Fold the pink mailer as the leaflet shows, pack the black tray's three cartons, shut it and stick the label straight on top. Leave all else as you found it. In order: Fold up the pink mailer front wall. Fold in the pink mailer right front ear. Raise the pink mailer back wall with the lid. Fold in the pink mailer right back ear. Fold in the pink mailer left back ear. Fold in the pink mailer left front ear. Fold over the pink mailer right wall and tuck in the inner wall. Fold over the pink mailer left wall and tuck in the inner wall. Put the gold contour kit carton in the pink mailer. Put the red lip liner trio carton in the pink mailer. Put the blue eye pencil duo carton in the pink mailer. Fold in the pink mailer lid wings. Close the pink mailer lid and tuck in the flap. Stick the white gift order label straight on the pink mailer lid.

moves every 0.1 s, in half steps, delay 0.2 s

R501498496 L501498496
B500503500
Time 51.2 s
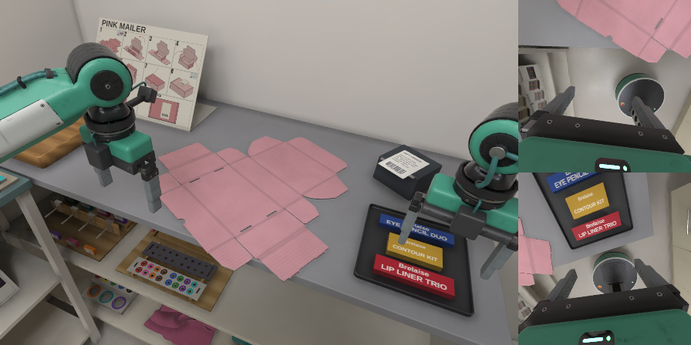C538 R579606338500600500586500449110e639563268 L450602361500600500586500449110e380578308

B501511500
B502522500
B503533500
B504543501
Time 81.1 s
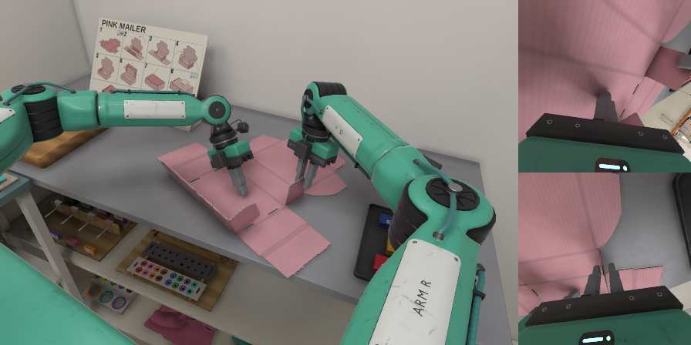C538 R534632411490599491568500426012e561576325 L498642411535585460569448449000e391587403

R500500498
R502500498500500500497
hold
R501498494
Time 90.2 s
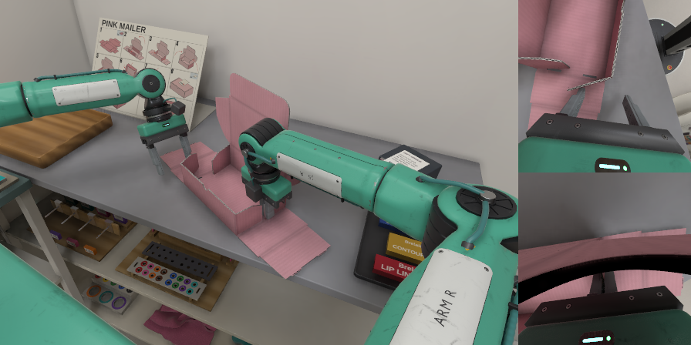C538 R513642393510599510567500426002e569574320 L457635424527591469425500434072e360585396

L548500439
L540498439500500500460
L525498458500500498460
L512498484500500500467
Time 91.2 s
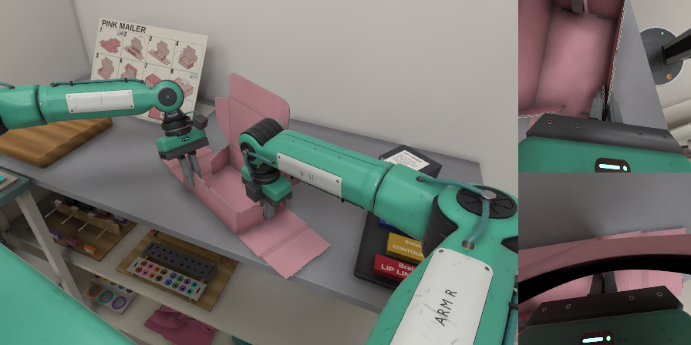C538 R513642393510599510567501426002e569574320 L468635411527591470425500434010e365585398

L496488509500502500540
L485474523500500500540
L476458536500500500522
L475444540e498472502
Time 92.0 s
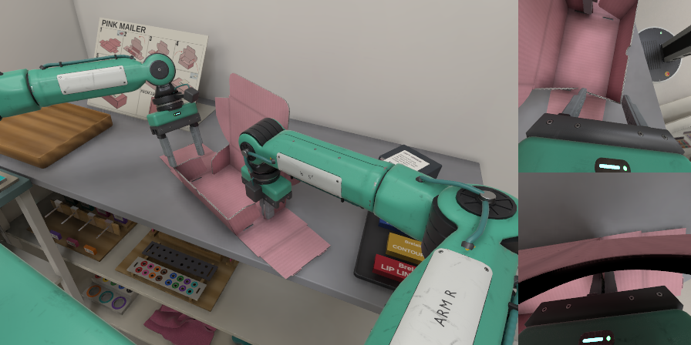C538 R513642393510599510567500426002e569574320 L462622421530591472430500428046e362579397

R501514496489498512500 L513488515500428500500
L512488513500428500500e479488491
L512488513500428500500e489482496
L514492513500428500500
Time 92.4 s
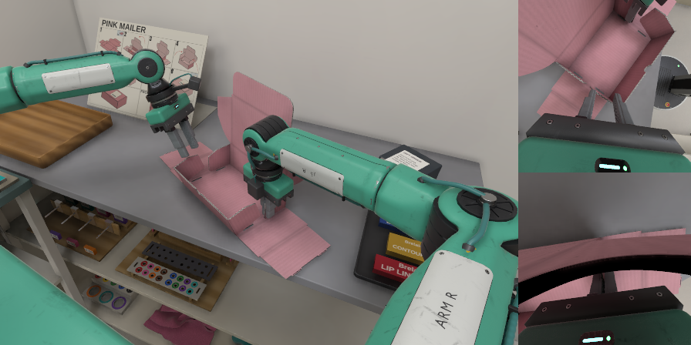C538 R513641394507600507567501426002e569575319 L464619424539591490474500403034e357578395

L516498512500428500500
L516502510500428500500
L516504510500428500500
L518506512500428500500
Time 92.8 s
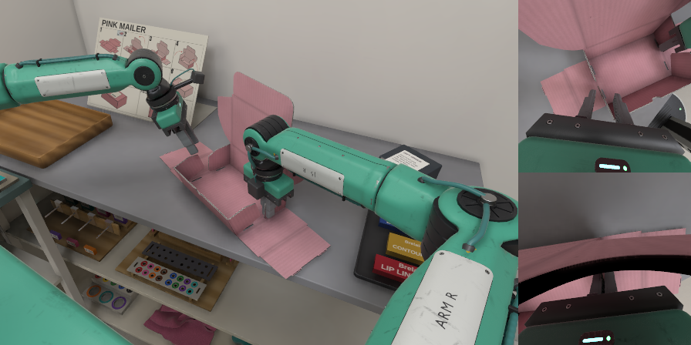C538 R513641394507600507567501426002e569575319 L467619426539591511526500403034e357576395

L516506510500432500500e532488513
L511504506500456500500e523488509
Le509498504
L500500498500498500500
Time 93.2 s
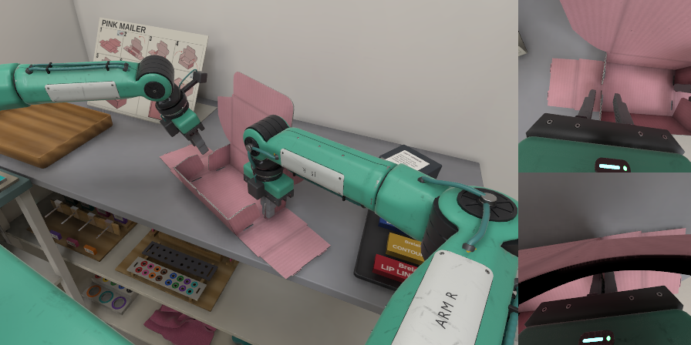C538 R513641394507600507567501426002e569575320 L470620429531591527565500424034e362574398

L500498498
L502502498500500498500
L505520505506500493500
L506540511510500490500
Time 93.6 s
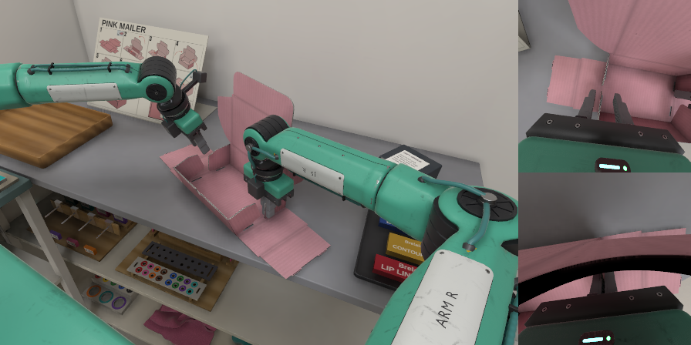C538 R513641394507600507567501426002e569575320 L470620429531591527566500425034e362574398

L507552514511500488500
L511552515511500488500
L513550515508500490500
L514546513508500493500
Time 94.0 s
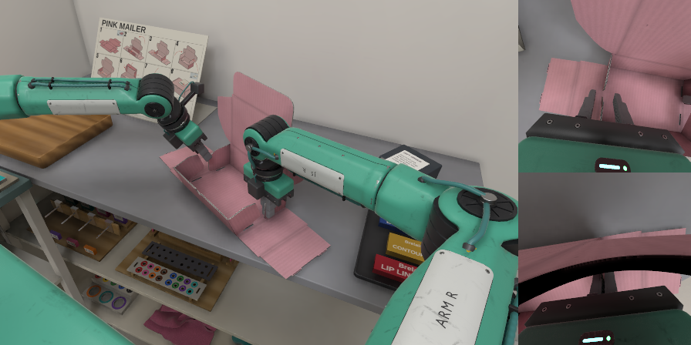C538 R513641394507600507567501426002e569575319 L472630432538586533566500425034e360580397

L511530506
hold
hold
L500498498500500500496
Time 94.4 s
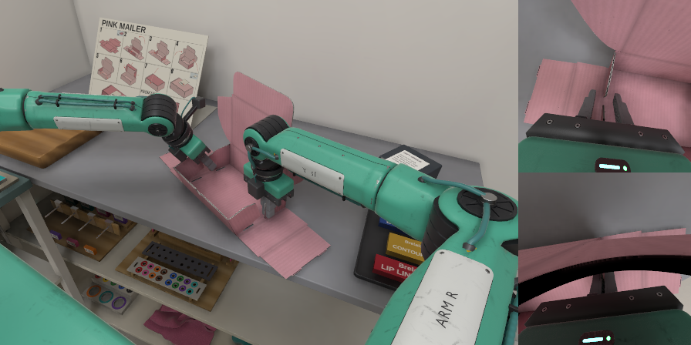C538 R513641394507600507567501426002e569575319 L474636434541584536566501425034e360583397

hold
hold
L502500500500500500496
hold
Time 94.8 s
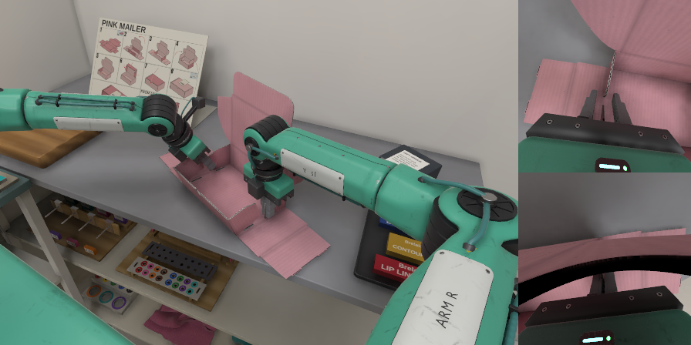C538 R513641394507600507567501426002e569575319 L473636433541584536566500425030e360583397

L502498498500500500496
L500498498
L500498498500500500496
hold
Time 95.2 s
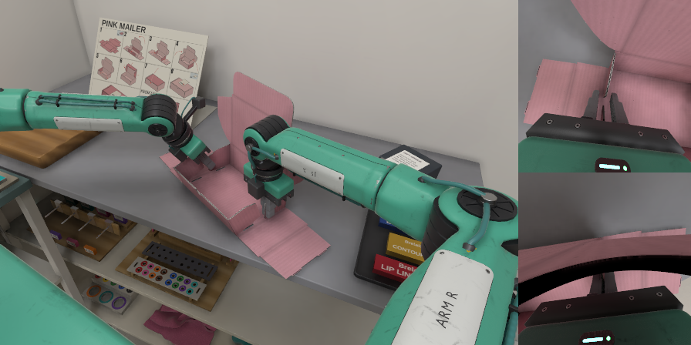C538 R513641394507600507567501426002e569575319 L473636433541584536566500425022e360583397

L502500498500500500496
hold
L502500498500500500497
hold
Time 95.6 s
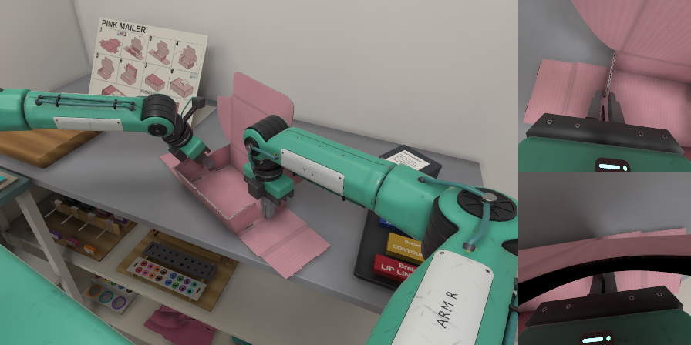C538 R513641394507600507567501426002e569575319 L474636433541584536566500425014e360583397

L500498500500500500497
Le502494500
L500498500500500500497
L502500498
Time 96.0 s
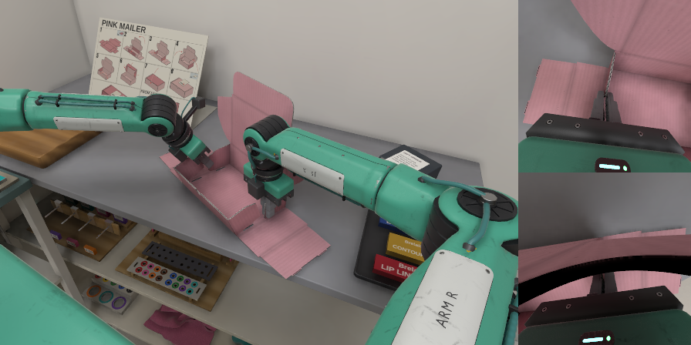C538 R513641394507600507567501426002e569574319 L473636434541584536566500425005e360583397

hold
L502502500
L510508502
L517518506500500500506
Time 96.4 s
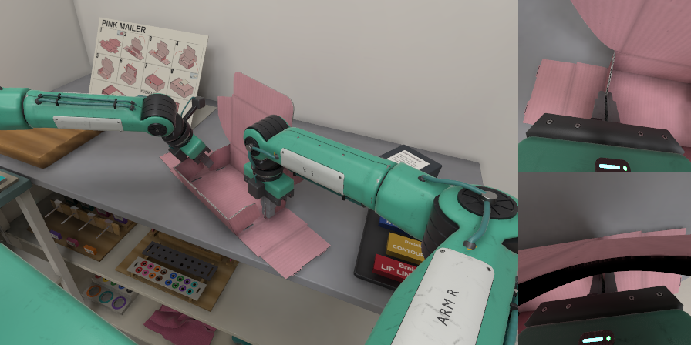C538 R513641394507600507567501426002e569574320 L474636433541584536566500425002e360583397

L520526510
L520536512
L516540512502498500506
L511538506
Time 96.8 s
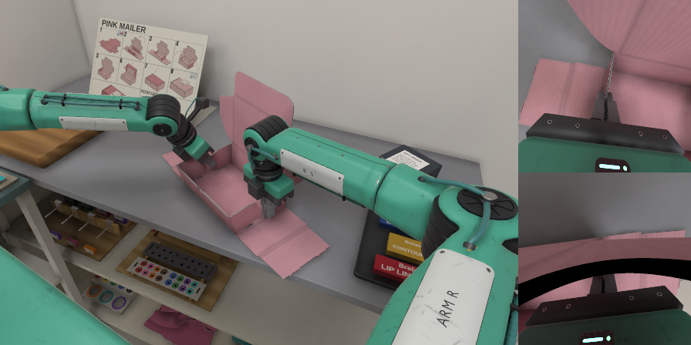C538 R514641394507599507567501426002e569574320 L477639435541584535565499424003e364584398

hold
L504518501
hold
hold
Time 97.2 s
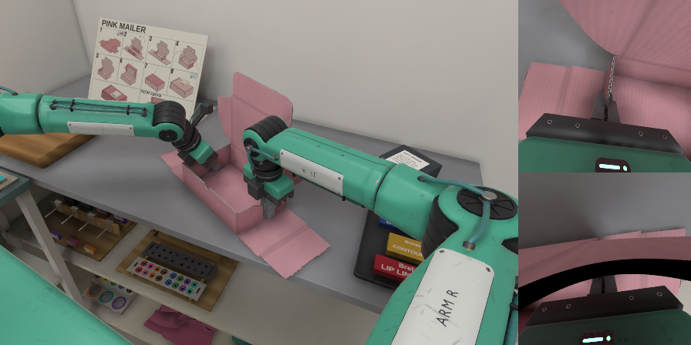C538 R514641394507599508567501426002e569574320 L478641436541584536566500425003e365585398

R499516496492500507514 L502518500500500500490
L502516500
hold
hold
hold
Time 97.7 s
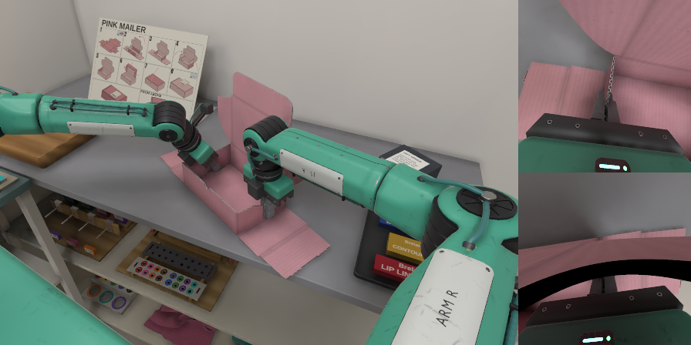C538 R514641394507599507567501426002e569574320 L478641436541584536566500425002e365586398

hold
hold
hold
R498478502
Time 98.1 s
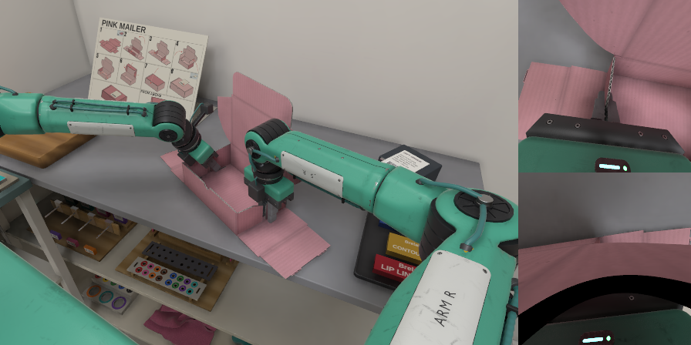C538 R513643393505600505567500426016e569576320 L478641436541584536566500425002e365585398

R490438506
R493410505
R506410493
R527434469500500502484
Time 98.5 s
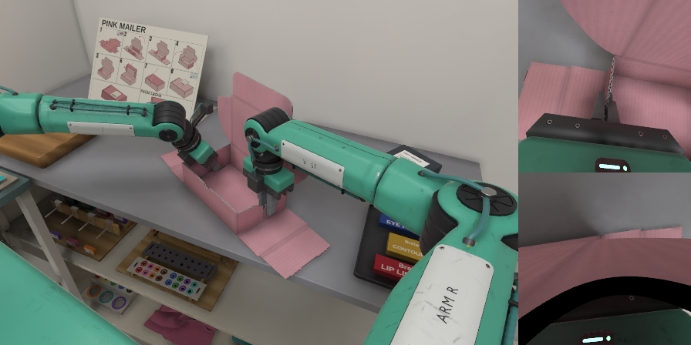C538 R512633394505600504567500426016e568570320 L478641436541584536566500425002e365585398

R543460442497502503500
R555488424495504505500
R560504421495504505500
R561518425495502503500
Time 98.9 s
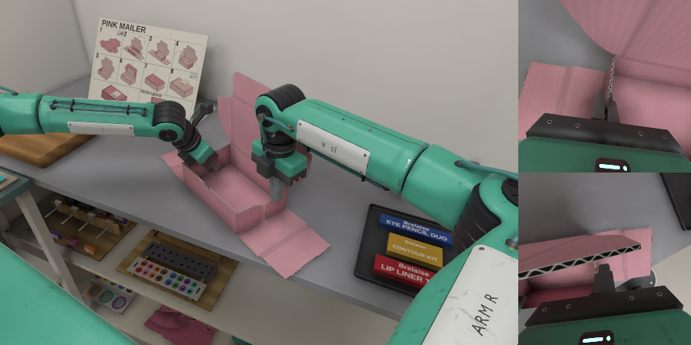C538 R520623384503600503566500425000e578566311 L478641436541584535566499425002e365585398

R560524429495502503500
R562534431
R561542435
R553556444
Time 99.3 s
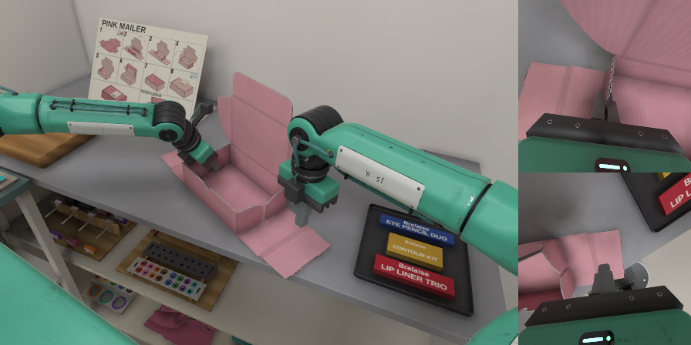C538 R532628369501600501565500424000e590569297 L478641436541584535566499425002e365585398

R539572459e526530456
R523568476e514528474
R510542490e504516493
R500522498500500502500
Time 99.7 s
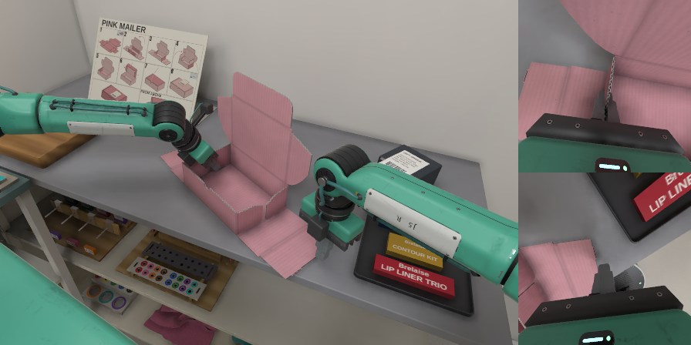C538 R541641360501600501565500424000e596575287 L478641436541584535566499425002e365585398

R500516500
R500512500
hold
hold
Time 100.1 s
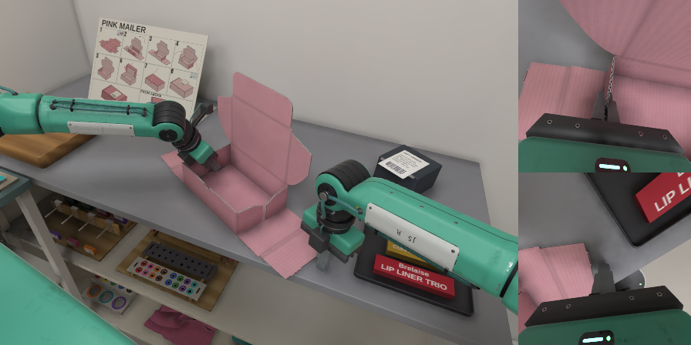C538 R541644360500600500565501424000e596577286 L478641436541584535566499425002e365585398

R496504507
R491502512
R486500519
R484500519
hold
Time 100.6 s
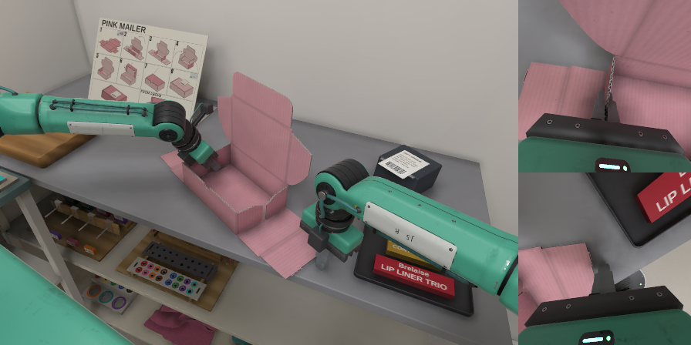C538 R540644361500600500565500424000e595577289 L478641436541584535566500425002e365586398

R495498503
R495494503507500506500
R495488503514500511500
R495484503521500517500
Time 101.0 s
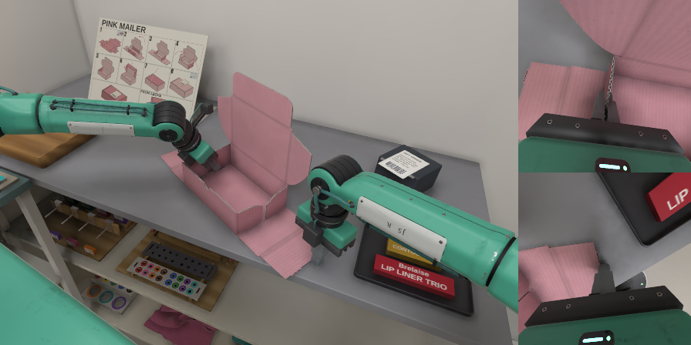C538 R539644363500600500565500424000e594577289 L478641436541584535566500425002e365585398

R495482505524500520500
R494478507524500522500
R492474509524500522500
R489470512519500516500
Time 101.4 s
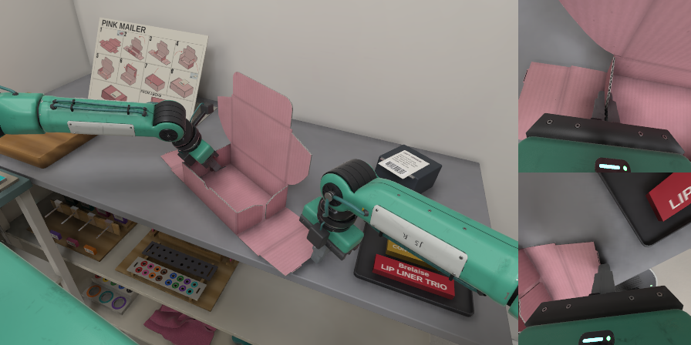C538 R538642364489598514564518425000e599579280 L478641437541584535566499425002e365586398

R484468515512500511500
R476472526502500502500 L502516498
R471484533493500492500
R465508538483500484500
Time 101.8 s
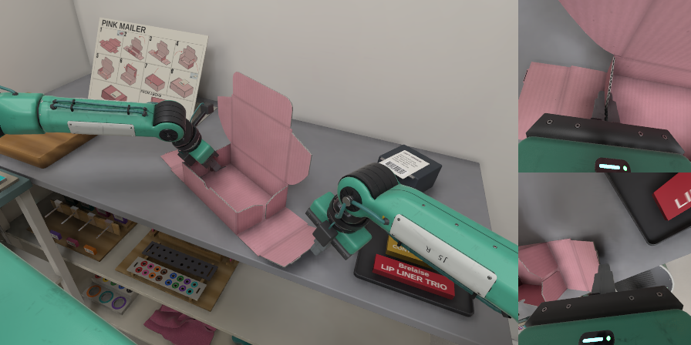C538 R537636366479595524561532428000e600579277 L478641437541584536566500425002e365586398

R468532536476500478500
R475542529472500476500
R481550521474500478500
R486546516483500486500e458500561
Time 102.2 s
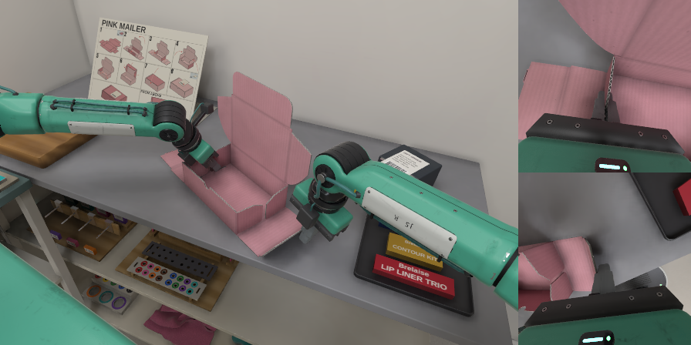C538 R531636372491599512564515425000e591576295 L478641437541584536566500425002e365586398

R492520510491500492500e474496535
R492506509
R490502510
R492500510
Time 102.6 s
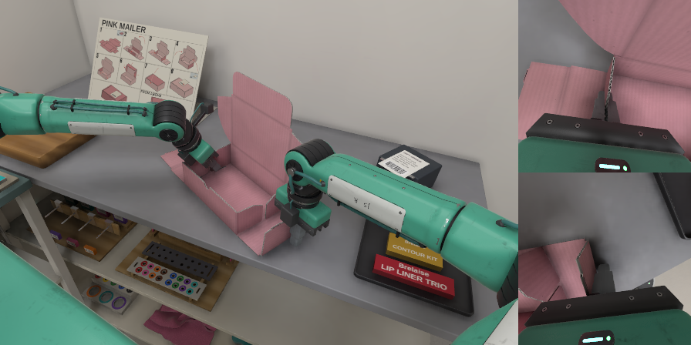C538 R528644375500600500565500424000e585577304 L478641437541584536566500425002e365586398

hold
R497494503507500506500
R495490503514500511500
R495484505519500516500
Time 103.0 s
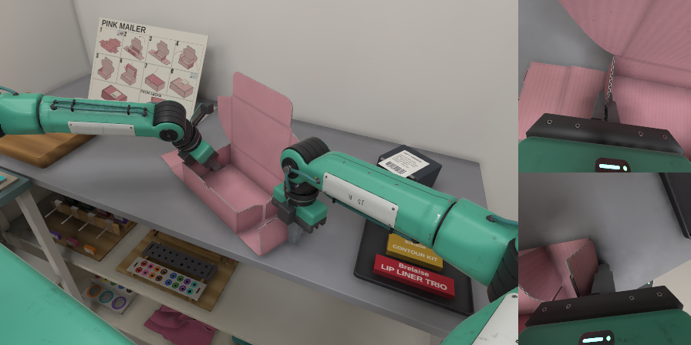C538 R527644377500600500565500424000e585577304 L478641437541584536566500425002e365586398

R495480505521500519500
R492478507524500522500
R492476509526502522500
R489472512526506524500
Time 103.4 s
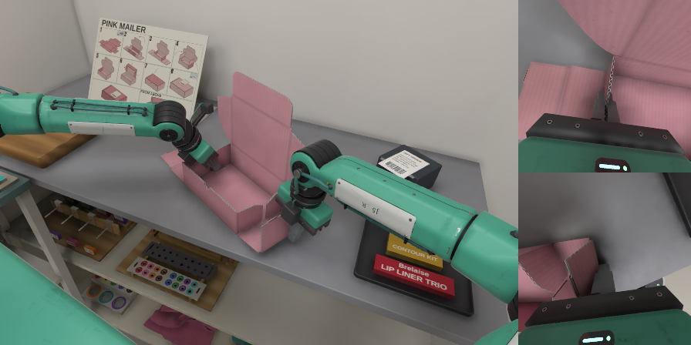C538 R527641377489599513564517425000e590579296 L478641437541584536566500425002e365586398

R484468515523512527500
R482474519520518529500
R478480524516522528500
R473484531513520523500
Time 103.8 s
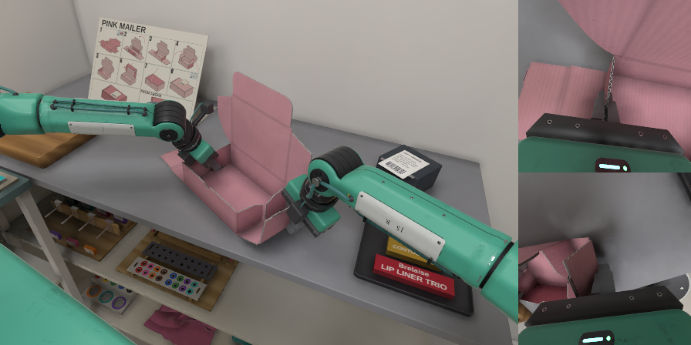C538 R525635379474592530555540426000e595583288 L478641437541584536566500425002e365586398

R470484534509514516500
R470484534506508510500
R475480529
R484462517502502498500
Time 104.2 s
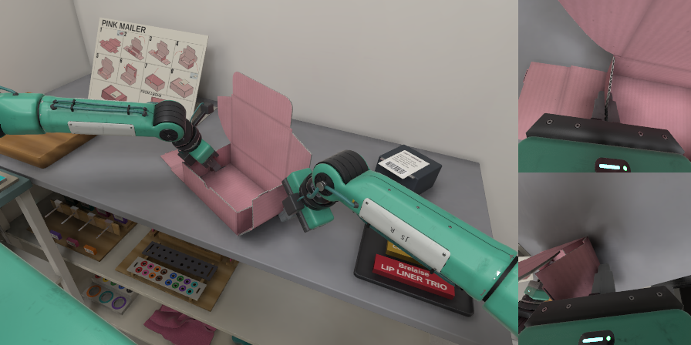C538 R520632385465585541539552424000e594586289 L478641437541584536566500425002e365586398

R495446505505502495540
R498458502506504489540
R494484507506504481540
R484508519505502475540
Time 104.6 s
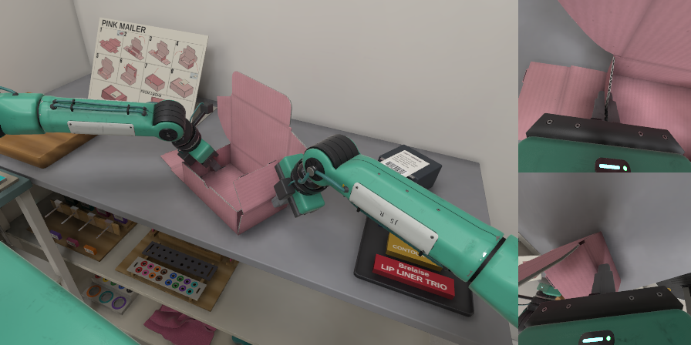C538 R517624389468584544539554425015e592581292 L478641437541584535566499425002e365586398

R476514528506500471515e464474556
R471514533504498470500
R472508533502498472500
R481506521
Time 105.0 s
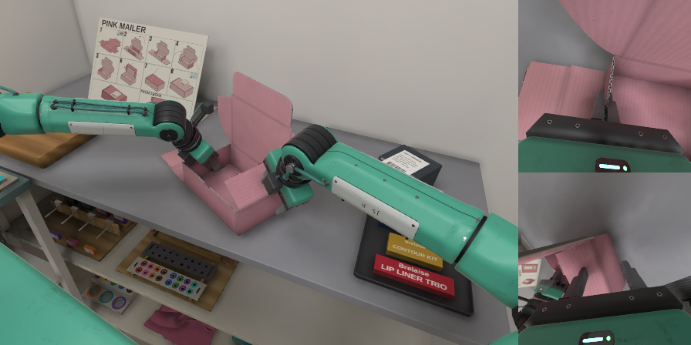C538 R513625393484587547547549426059e586576302 L478641437541584536566500425002e365585398

R494502507499500494500
hold
R502500498
hold
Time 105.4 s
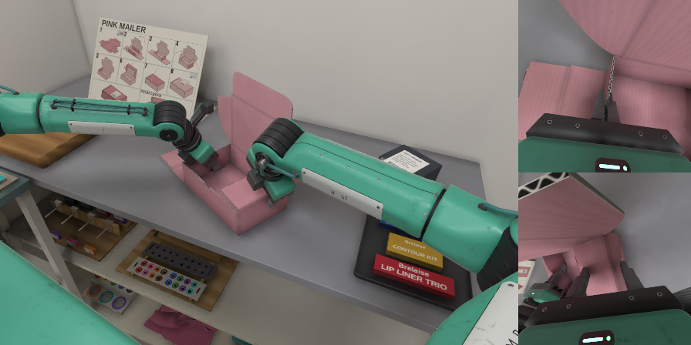C538 R510626397493588548552544427059e582574307 L478641437541584536566500425002e365585398

hold
R500506500500498492500
R500512502497494483500
R498516502496494479500
R498516502494496478496
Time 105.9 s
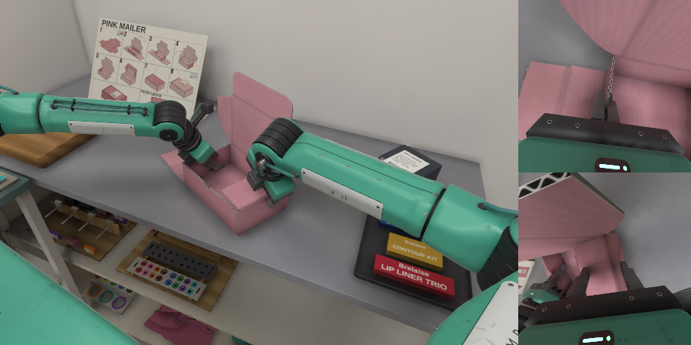C538 R510627397496588547555542427059e580573309 L478641437541584536566500425002e365585398

R498518500494500472500
R500518498491502465494
R503520497490504461500
R505520497490504463489
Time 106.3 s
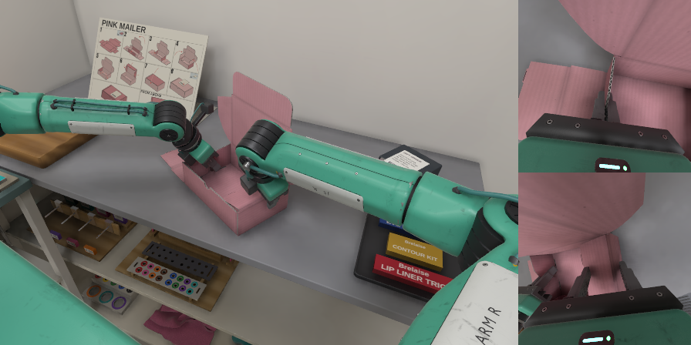C538 R510630397511589544562528427050e573570316 L478641437541584536566500425002e365585398

R506520493489504465500
R506522493490502469490
R508522491494500478500
R506524493500500492490
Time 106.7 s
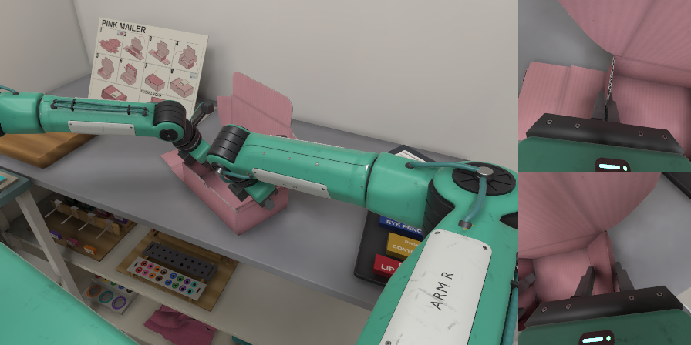C538 R511634396536586536565505424031e563566324 L478641437541584536566500425002e365585398

R508522491500500498491
R508526491500500500490
R508520491500500500480
R510510490500500502500
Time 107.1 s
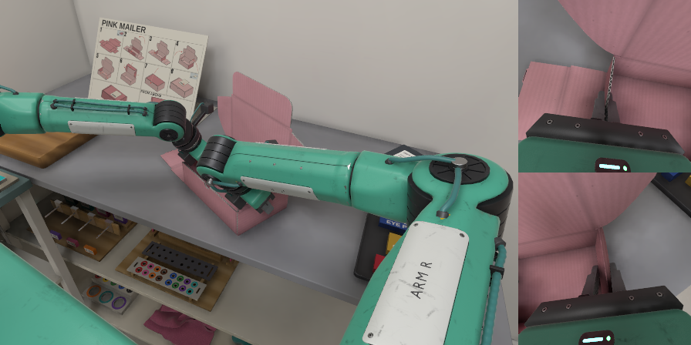C538 R512638395542583536565500424021e562567324 L478641437541584535566499425002e365585398

hold
hold
hold
hold
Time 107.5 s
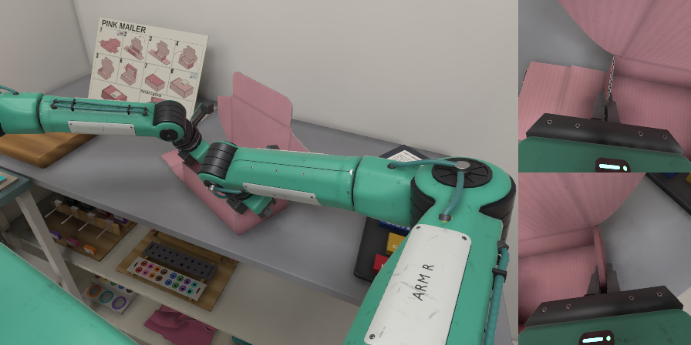C538 R512638394542583536565500424008e563567324 L478641437541584535566500425002e365585398

hold
hold
hold
R503508497500500502508
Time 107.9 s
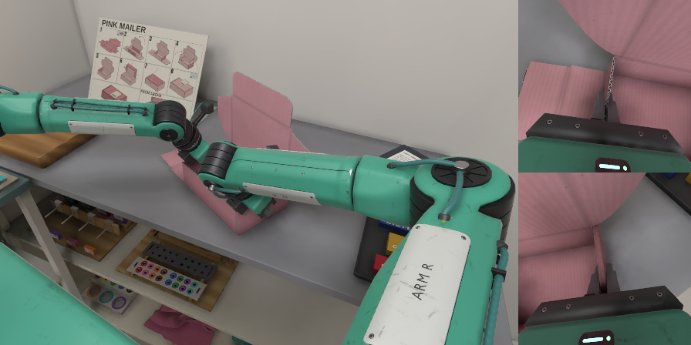C538 R512638394542583536565500424008e563567324 L478641437541584535566500425002e365585398

R503510497
R505516495
R505534495
R505552495
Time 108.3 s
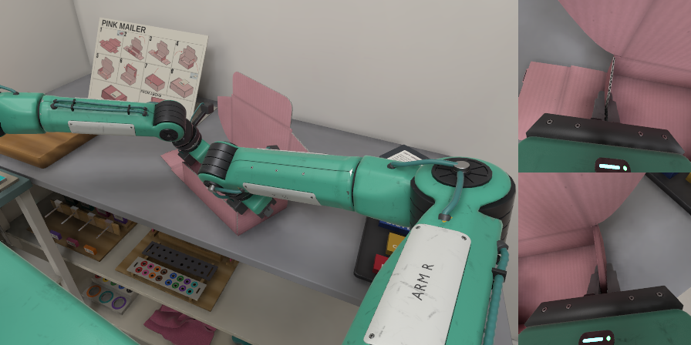C538 R512639394542583536565501424009e563567324 L478641437541584535566500425002e365585398

R505548497
R505542497500500500508
hold
hold
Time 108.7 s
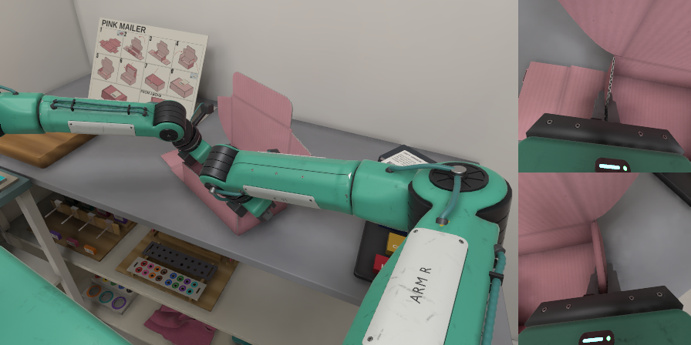C538 R512641393539585535565501424010e564569324 L478641437541584535566500425002e366585398

hold
hold
R508522500499500487510
R510514500493500484508
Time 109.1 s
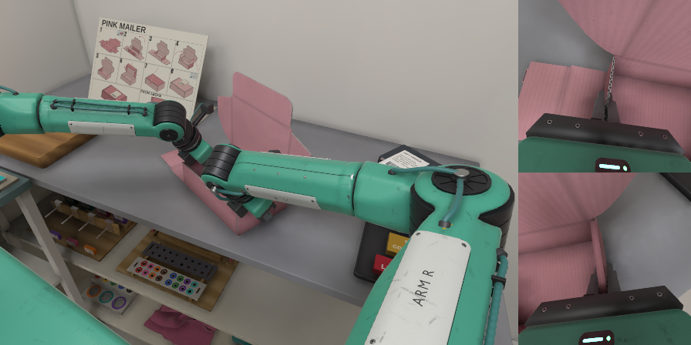C538 R512642393539586534565501424010e564570323 L478641437541584535566500425002e366585398

R508510502497500485500
R507514504
R505526503
R505536503
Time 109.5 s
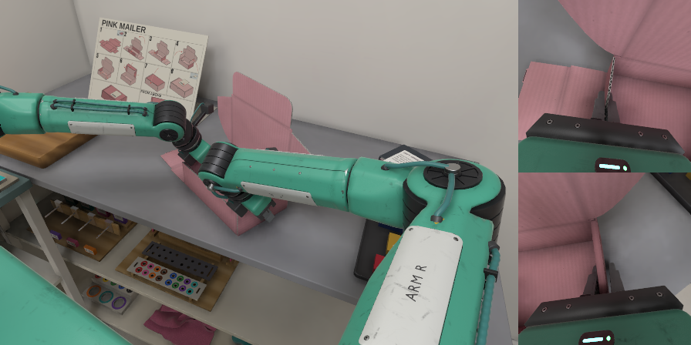C538 R513641393543585531565494425018e562569325 L478641437541584535566500425002e365585398

R506538501
R506538501
hold
hold
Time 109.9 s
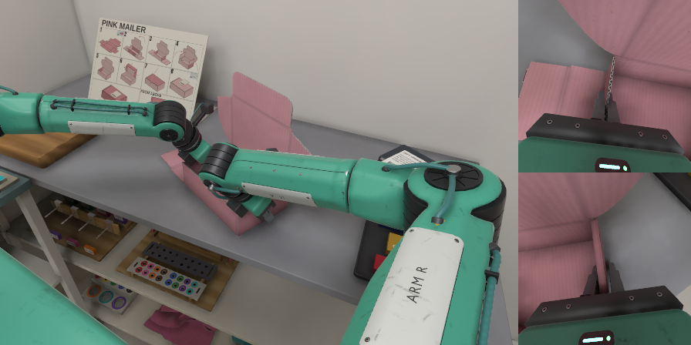C538 R512642393541586530566495425018e562569325 L478641437541584535566500425002e366585398

R507524506510502494483 L503516497502500500514
R505516505515502497500 L501512496
R507514506513502497500 L495494487
L487470475
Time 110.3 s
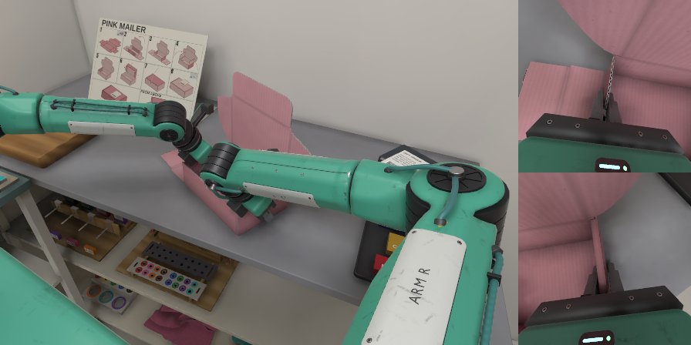C538 R512642393539586533565499424009e563570324 L478642436541584535565500424016e366585398

L482452470502498498500
L480444471
L472436480
L463432492498500502484
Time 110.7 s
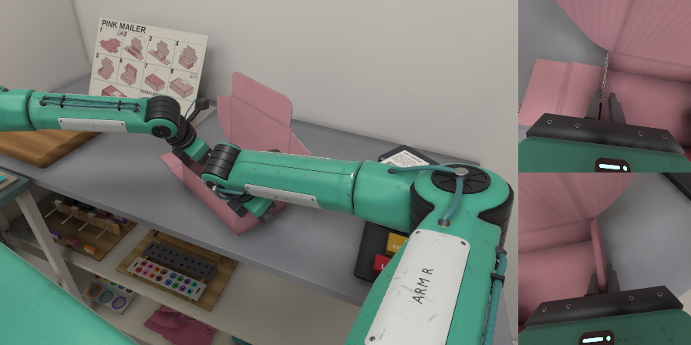C538 R512642393538586533566500425009e564569324 L474634431541584536566500425016e361582397

L465448513490500510500
L477472530481500521500
L485490542476500528500
L482494547475500529500e553476522
